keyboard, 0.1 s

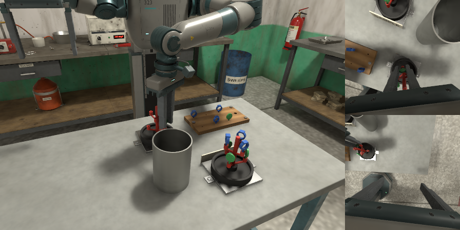R -356 182 654, 0 100 0, -95 0 -32, 128. L -13 395 625, 0 100 0, -58 0 -81, 24. Base. Camera 480, 1 51 86, 100 -2 0

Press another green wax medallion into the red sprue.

L> z17
